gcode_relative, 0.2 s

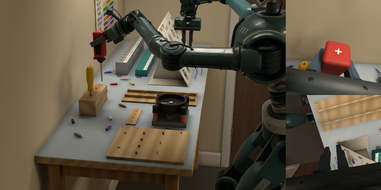R 350 -238 215, 0 -1 -100, 100 0 0, 16. L 709 -56 265, 85 -12 -51, -13 -99 1, 42. Base. Camera 181 1768 809, 17 -91 -38, -98 -18 -1

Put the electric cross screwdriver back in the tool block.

T2 G91 G1 X19.3 Y-2.9 Z-4.8 A0.0 B0.2 C4.9 S28.2
